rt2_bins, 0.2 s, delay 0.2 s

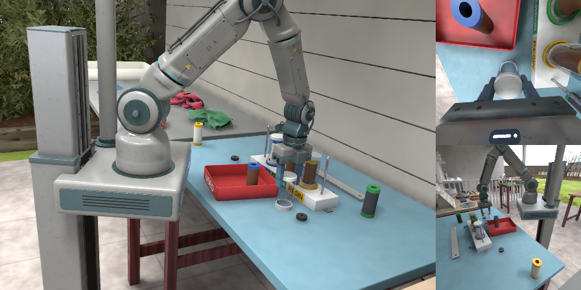R 474 110 87, -1 0 -100, 89 46 -1, 53. Base. Camera 240 -913 557, 1 94 -34, 100 1 7

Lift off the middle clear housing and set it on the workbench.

0 128 128 128 128 128 128 93 128 128 128
